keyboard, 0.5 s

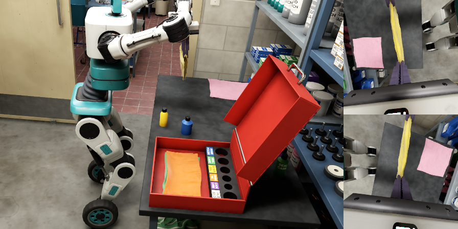R 116 533 1492, 13 98 15, 99 -14 6, 2. L 103 533 1694, 15 98 -13, -99 14 -5, 2. Base. Camera 780, 4 51 86, 100 -9 0

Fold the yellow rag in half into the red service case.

R> x2 L> x2 B 0 0 -0.7
